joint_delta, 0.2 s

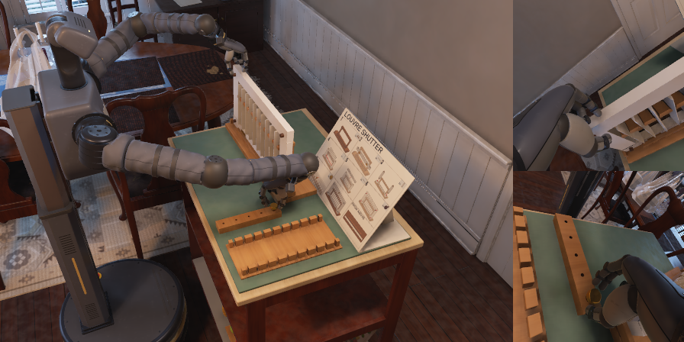R joints 78 33 -91 37 118 -101 -129, 569 -322 59, 0 0 -100, -68 73 0, 33, tips 15 23 125, 23 71 125, 7 71 126, -10 41 66, -22 39 59. L joints 106 38 -91 91 72 -76 55, 636 163 319, 3 0 -100, -100 0 -3, 19, tips 15 -23 124, 15 -71 126, 6 -43 74, -10 -40 66, -21 -39 59. Torso joints 732. Base. Camera 47 -1435 1191, 30 72 -63, 92 -39 -1

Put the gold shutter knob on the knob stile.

R499494500489498499496501t500500500i500500500r500500500l500500500 L493497496492506500494501t500500500i499499500m500500499r500500500l500500500
